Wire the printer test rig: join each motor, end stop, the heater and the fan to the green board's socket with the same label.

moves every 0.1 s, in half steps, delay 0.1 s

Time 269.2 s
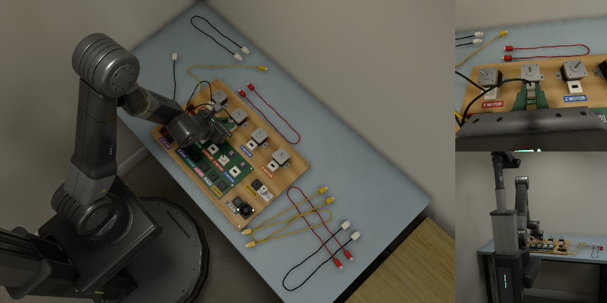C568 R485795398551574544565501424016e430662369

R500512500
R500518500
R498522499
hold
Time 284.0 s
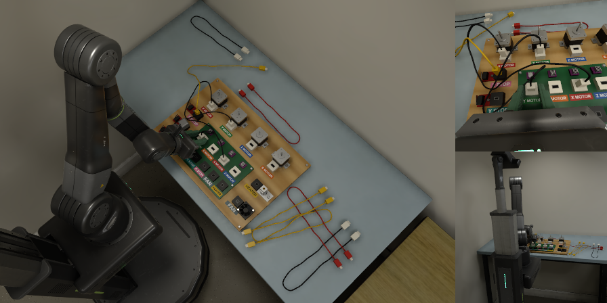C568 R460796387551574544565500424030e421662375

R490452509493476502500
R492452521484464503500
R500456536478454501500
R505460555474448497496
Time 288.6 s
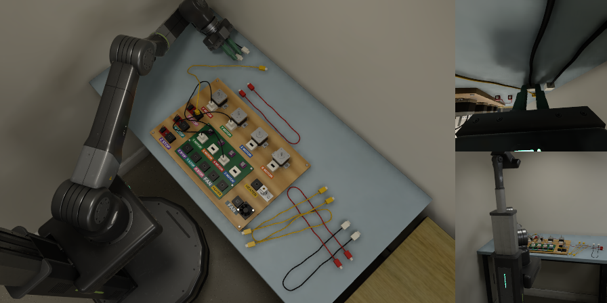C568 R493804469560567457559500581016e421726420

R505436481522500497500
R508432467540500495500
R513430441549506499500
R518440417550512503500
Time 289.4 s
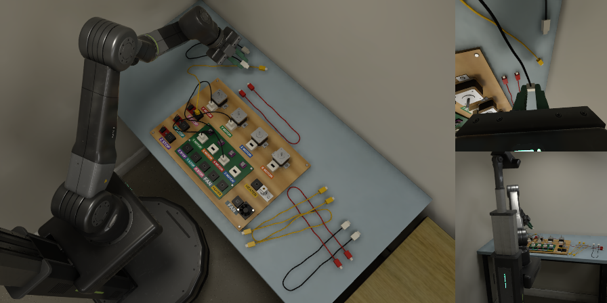C568 R499781443556582490569460561016e423678394

R522486387533526508500
R522488389533526508500
R522492387533528508500
R522494387533532508500
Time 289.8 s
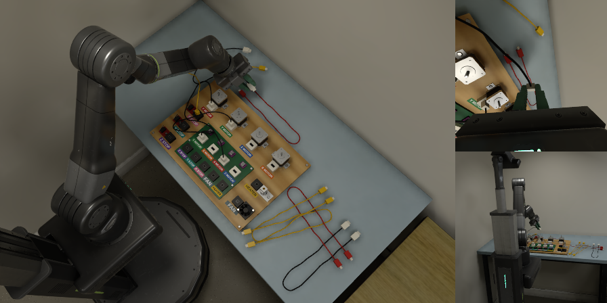C568 R504779419551586502580452534016e427665376

R522498387533534508500
R522500389536536507500
R523502389538538507500
R523506391538540507500
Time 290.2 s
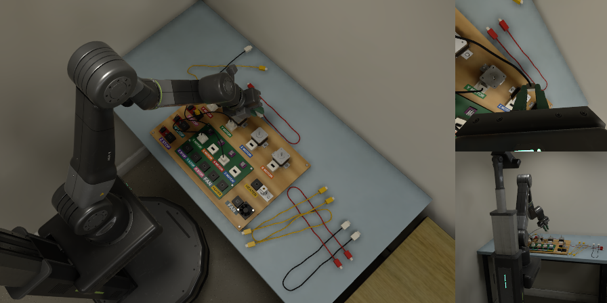C568 R509779395548587513588452499016e431658360

R521510397540540506500
R520512405540540506500
R518516415542540507500
R517520425542540507500
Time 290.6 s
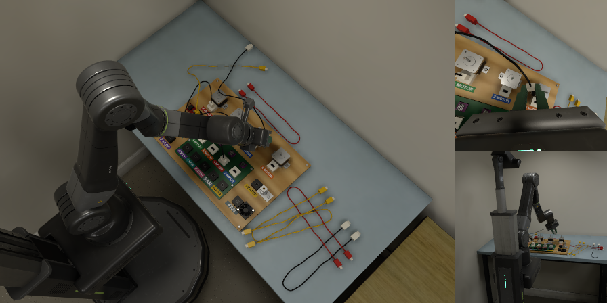C568 R514781373548584525584464459016e436656348

R514522439544536508500
R511526453546534508500
R507526470542528509500
R504526484533520508500
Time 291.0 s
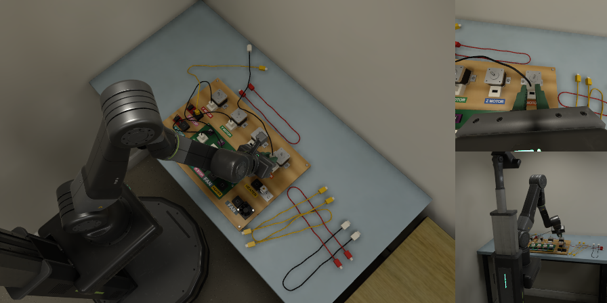C568 R517787361551577539570488430016e446660339

R501526492519512507500
R498526495507506505500
R497516497501502503500
hold
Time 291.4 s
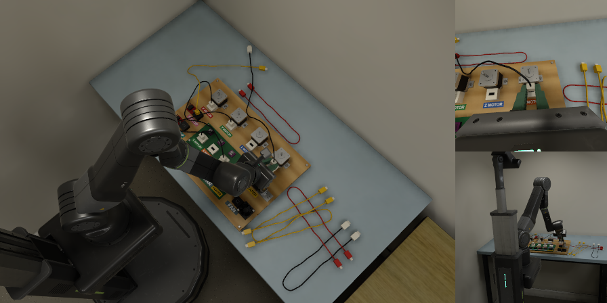C568 R517793360551574544565500424016e453665337

hold
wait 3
R497498503
hold
hold
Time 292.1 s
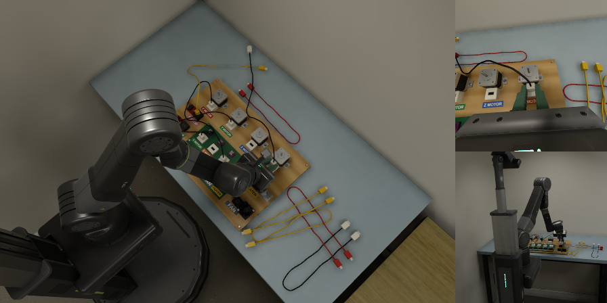C568 R517793360551574544565500424016e454665337

hold
R498502499502498501500
R498506499
R498508499502500501500
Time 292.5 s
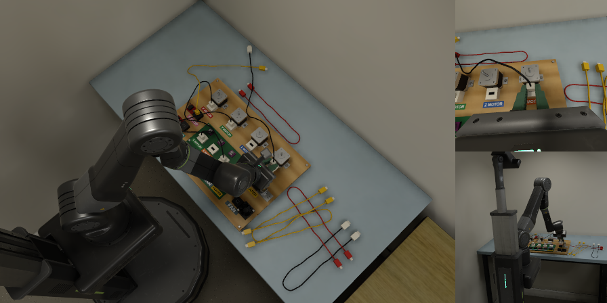C568 R517794360550574544565501424016e454665337

R497508501
R497510501
R497512501
R500518500
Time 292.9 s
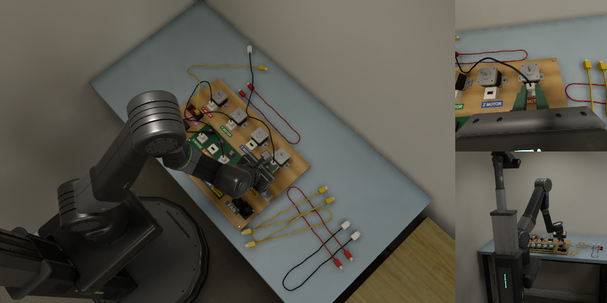C568 R517795360551574545565502424016e456667337

R500522500
R500520500
hold
hold
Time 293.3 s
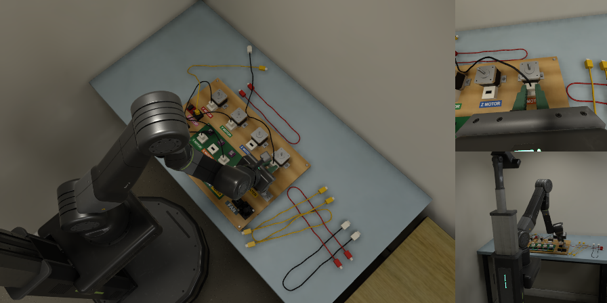C568 R517797360551573546565502424016e458668338

R500504500
R500498500
R500496500
hold
hold
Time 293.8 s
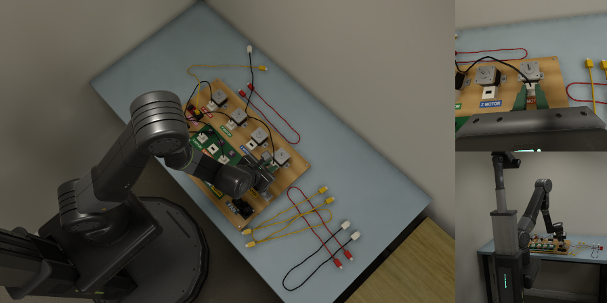C568 R517797360550574545565502424016e457668338

R498496499501500498514
hold
hold
hold
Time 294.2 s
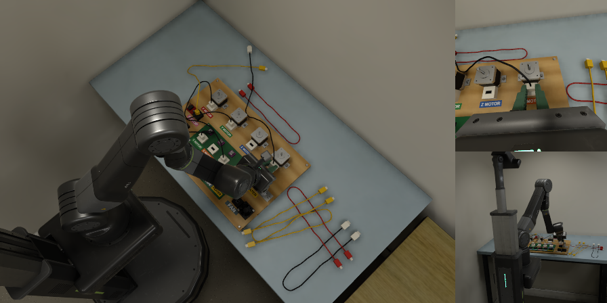C568 R517797360550574545565502424016e457668338

hold
hold
R496490501500502500500
R492472499503504499500
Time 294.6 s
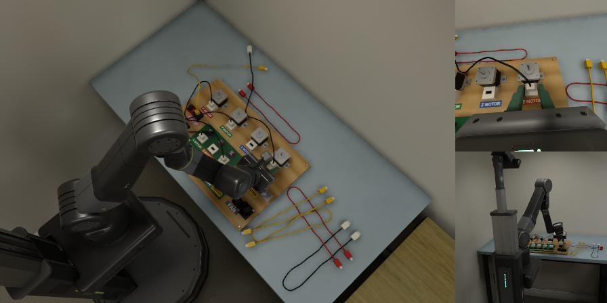C568 R517796360551574545565502424030e457668338

R489460500506514500500
R490460505511528506500
R489462519516538514500
R489460536522542516500
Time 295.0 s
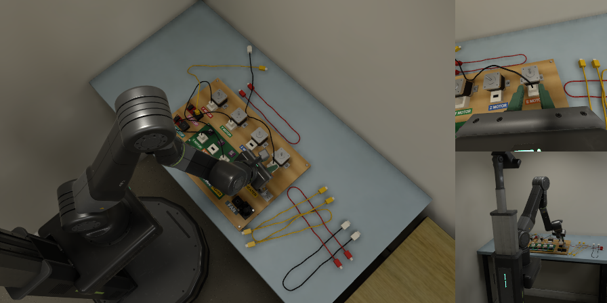C568 R516790360554573542556506417030e450662339

R488462557525544518496
R487466576528542521500
R487472593530538522500
R486476603532534522500
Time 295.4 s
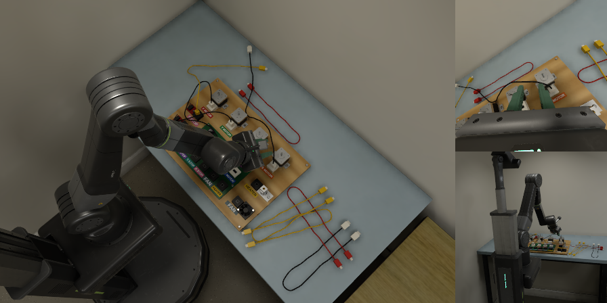C568 R514782372557573538525529408029e439657346

R485482610532532522500
R487486610530528524500
R489492613530526524500
R489494613530524524500
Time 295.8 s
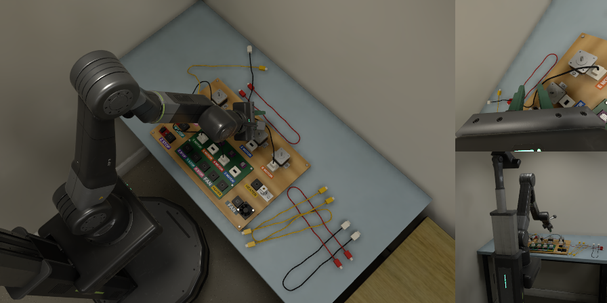C568 R511778395553574542496551414026e433657355

R488496615529524526500
R488498615530524528500
R486502614530526530500
R486504614531526533500
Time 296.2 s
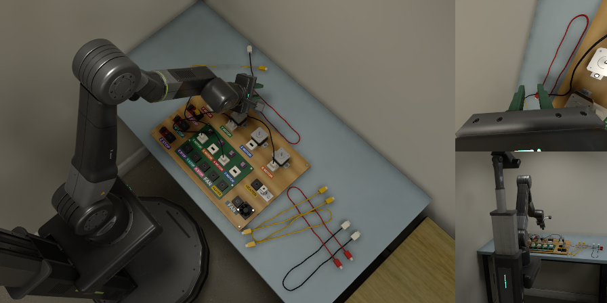C568 R509778419547574548469565431026e432660364

R487506612531526533500
R490508609530526534500
R491510599529526538500
R490514590530526541500
